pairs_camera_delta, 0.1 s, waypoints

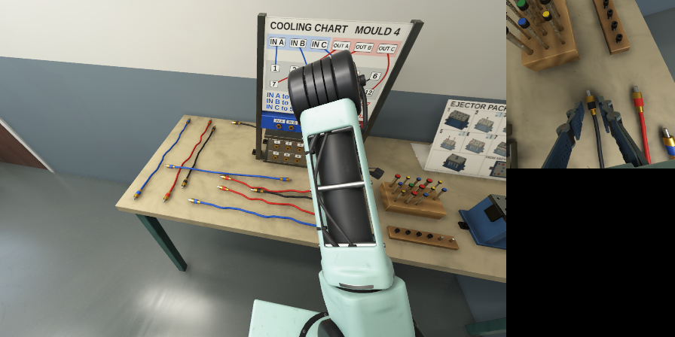R 384 125 791, 41 67 61, -18 72 -67, 30. Base. Head 10 47. Camera 695, 0 -68 -73

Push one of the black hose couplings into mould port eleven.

position x=+0 y=+4 z=+5 rotation rx=+0.0 ry=+0.0 rz=+0.1
